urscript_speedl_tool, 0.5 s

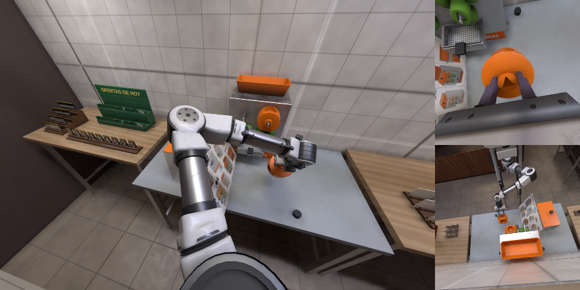R 298 496 444, 15 83 54, 98 -5 -19, 40. Base. Camera 717, 0 65 76, 100 0 0

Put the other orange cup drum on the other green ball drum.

speedl(in_tool([0.066, -0.180, -0.063, -0.05, 0.82, 0.10]), a=5)
rq_move(188)
set_base([-0.001, 0.000, 0.000])
